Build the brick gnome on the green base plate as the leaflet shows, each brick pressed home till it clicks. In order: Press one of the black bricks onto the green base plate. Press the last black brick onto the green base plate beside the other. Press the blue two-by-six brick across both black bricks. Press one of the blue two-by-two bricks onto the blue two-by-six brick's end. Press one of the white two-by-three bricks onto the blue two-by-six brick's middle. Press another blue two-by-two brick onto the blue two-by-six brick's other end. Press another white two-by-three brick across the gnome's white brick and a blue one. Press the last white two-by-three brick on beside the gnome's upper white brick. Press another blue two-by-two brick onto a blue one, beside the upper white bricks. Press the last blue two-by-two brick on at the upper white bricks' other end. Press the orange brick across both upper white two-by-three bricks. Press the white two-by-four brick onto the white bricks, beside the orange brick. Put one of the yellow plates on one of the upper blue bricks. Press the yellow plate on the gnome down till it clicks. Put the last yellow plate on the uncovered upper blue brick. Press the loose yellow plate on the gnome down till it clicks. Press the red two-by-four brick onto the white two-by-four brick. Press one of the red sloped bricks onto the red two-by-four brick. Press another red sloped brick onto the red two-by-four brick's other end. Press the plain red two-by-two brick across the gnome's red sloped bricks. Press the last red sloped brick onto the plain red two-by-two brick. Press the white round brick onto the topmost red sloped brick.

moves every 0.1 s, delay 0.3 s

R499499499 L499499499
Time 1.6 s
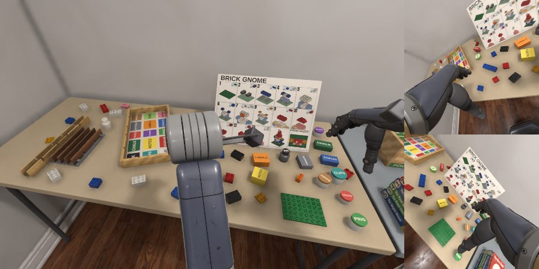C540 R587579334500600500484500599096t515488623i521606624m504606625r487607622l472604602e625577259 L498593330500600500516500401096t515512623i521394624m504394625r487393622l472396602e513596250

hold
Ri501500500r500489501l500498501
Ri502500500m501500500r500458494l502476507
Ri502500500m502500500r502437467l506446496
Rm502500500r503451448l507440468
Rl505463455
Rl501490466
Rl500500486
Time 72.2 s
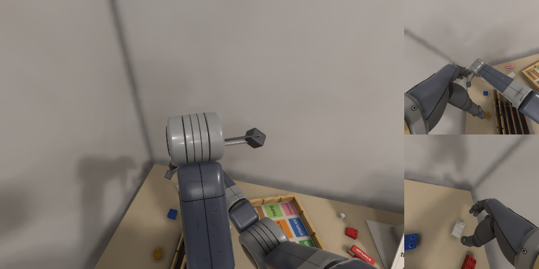C540 R477667381500600501436499577064t515507625i524586625m506586626r490540566l478539559e537619297 L498593329500600500516500401096t515512623i521394624m504394625r487393622l472396602e512596250

hold
hold
hold
R500507498
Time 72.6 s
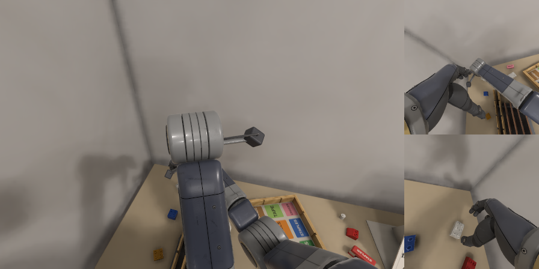C540 R478668380500600500436500577064t515507625i524586625m506586626r490540566l478539559e538619296 L498593329500600500516500401096t515512623i521394624m504394625r487393622l472396602e513596250

R500515497
R500516496
R499511498
R499506499500500500500
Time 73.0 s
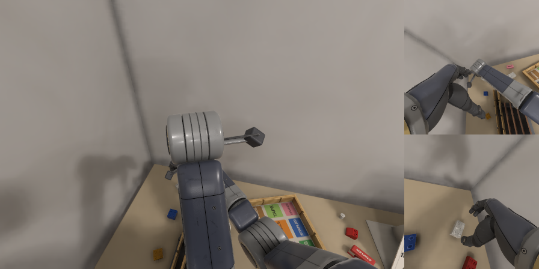C540 R477670380500600500436500577064t515507625i524586625m506586626r490540566l478539559e537619296 L498593329500600500516500401096t515512623i521394624m504394625r487393622l472396602e513596250

R500502499
R500501499
hold
hold
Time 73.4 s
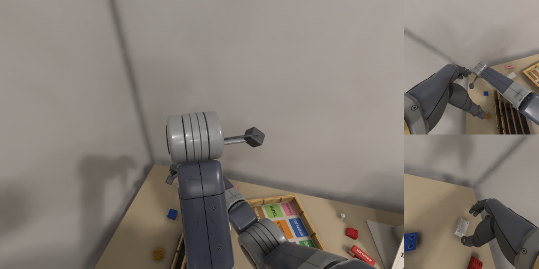C540 R477674380500600500436500577064t515507625i524586625m506586626r490540566l478539559e537619295 L498593329500600500516500401096t515512623i521394624m504394625r487393622l472396602e513596250

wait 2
R500508497500498500500
R500516495500497500500
R500519496
R499516498
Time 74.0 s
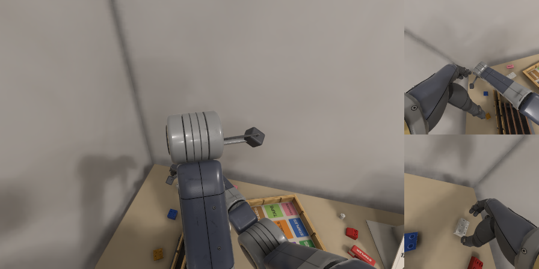C540 R478675380500600500436500577064t515507625i524586625m506586626r490540566l478539559e537619295 L498593329500600500516500401096t515512623i521394624m504394625r487393622l472396602e513596250

R500509499
hold
R500500499
hold
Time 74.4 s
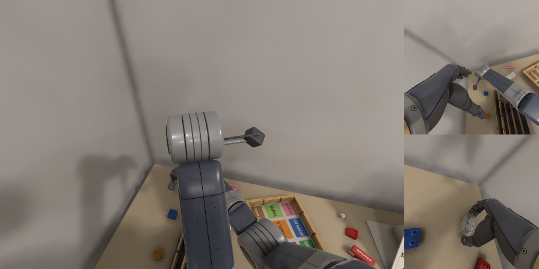C540 R477682379500600500434500575064t515507625i524586625m506586626r490540566l478539559e536619295 L498593329500600500516500401096t515512623i521394624m504394625r487393622l472396602e513596250

hold
Rt500502500i500496500m500496500
Rt500503500i500495500m500495500
Rt500504500i500495500m500495500
